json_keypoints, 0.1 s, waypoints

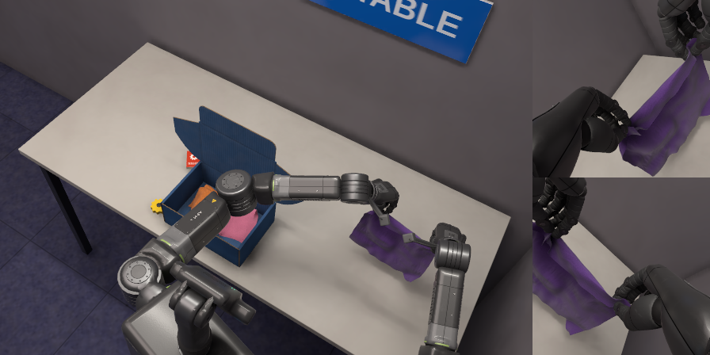R 672 -174 1060, 10 4 -99, 92 39 11, 0, tips 16 49 121, 24 58 125, 5 56 125, -12 52 122, -28 54 109. L 658 -3 1059, 10 -2 -99, -97 21 -11, 0, tips 16 -50 121, 24 -57 125, 3 -55 125, -13 -51 122, -27 -53 109. Base. Camera -167 -321 2297, 43 40 -81, 72 -69 4
{"right": {"points": [659.8, -179.2, 1179.5, 662.7, -178.2, 1059.1, 681.0, -170.5, 1061.3], "thumb": [16.4, 48.8, 120.8], "index": [23.8, 57.9, 125.5], "middle": [4.6, 55.7, 124.8], "ring": [-12.4, 51.6, 121.6], "little": [-28.0, 53.6, 109.1]}, "left": {"points": [645.4, -0.2, 1178.5, 648.0, -0.9, 1058.1, 667.4, -5.1, 1060.2], "thumb": [15.5, -49.7, 120.7], "index": [24.1, -57.0, 125.4], "middle": [3.5, -54.7, 124.6], "ring": [-12.7, -50.7, 122.0], "little": [-27.2, -52.6, 109.3]}, "base": [0.0, 0.0, 0.000]}

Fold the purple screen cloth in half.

{"right": {"points": [665.5, -184.9, 1176.2, 667.2, -183.6, 1055.8, 685.5, -175.8, 1057.8], "thumb": [19.2, 70.4, 108.8], "index": [19.5, 40.2, 118.2], "middle": [4.9, 49.1, 121.1], "ring": [-12.5, 52.5, 121.6]}, "left": {"points": [650.3, -5.0, 1175.7, 652.5, -5.3, 1055.3, 671.9, -9.6, 1057.3], "thumb": [18.8, -71.1, 108.6], "index": [19.6, -40.1, 118.0], "middle": [4.1, -47.6, 120.6], "ring": [-12.7, -51.1, 122.0], "little": [-27.0, -53.6, 109.3]}, "base": [1.0, -0.8, 0.001]}
